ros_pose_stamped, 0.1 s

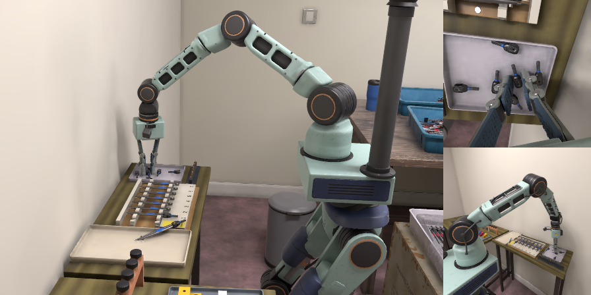R 587 -235 829, 4 -9 -100, 93 36 1, 18. Base. Camera 300 1355 1471, 2 -94 -33, -100 -3 4
pose: {position: {x: 0.5866, y: -0.2353, z: 0.8291}, orientation: {x: 0.563, y: 0.825, z: -0.025, w: 0.041}}
gripper: {position: 0.0178}
base: {forward: 0.0000, left: 0.0000, turn_left: 0.000}

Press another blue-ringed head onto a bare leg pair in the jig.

pose: {position: {x: 0.5866, y: -0.2353, z: 0.8261}, orientation: {x: 0.563, y: 0.825, z: -0.025, w: 0.042}}
base: {forward: -0.0001, left: 0.0000, turn_left: 0.000}
